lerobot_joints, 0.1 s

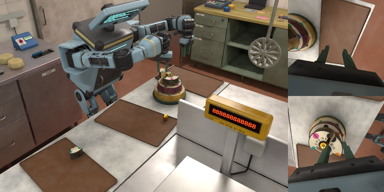R joints 120 -8 -83 78 97 -98 -33, 419 124 193, 1 -1 -100, -87 -50 0, 40. L joints 120 71 -79 111 99 -106 41, 425 384 212, 0 0 -100, 1 100 0, 44. Torso joints 447. Base. Camera 1330 -1153 1003, -54 65 -54, 77 64 -1
{"right_j1.pos": 120.5, "right_j2.pos": -8.0, "right_j3.pos": -82.8, "right_j4.pos": 78.0, "right_j5.pos": 96.7, "right_j6.pos": -98.0, "right_j7.pos": -32.7, "right_grip.pos": 37, "left_j1.pos": 120.0, "left_j2.pos": 70.7, "left_j3.pos": -79.2, "left_j4.pos": 110.7, "left_j5.pos": 99.4, "left_j6.pos": -106.3, "left_j7.pos": 40.8, "left_grip.pos": 40, "t1.pos": 447.3, "forward.pos": 0.0, "left.pos": 0.0, "turn_left.pos": 0.0}

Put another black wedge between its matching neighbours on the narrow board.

{"right_j1.pos": 119.7, "right_j2.pos": -7.9, "right_j3.pos": -84.8, "right_j4.pos": 78.9, "right_j5.pos": 96.1, "right_j6.pos": -96.5, "right_j7.pos": -32.0, "right_grip.pos": 34, "left_j1.pos": 120.0, "left_j2.pos": 70.7, "left_j3.pos": -79.2, "left_j4.pos": 110.7, "left_j5.pos": 99.4, "left_j6.pos": -106.3, "left_j7.pos": 40.8, "left_grip.pos": 40, "t1.pos": 447.3, "forward.pos": 0.1, "left.pos": 0.1, "turn_left.pos": 0.0}
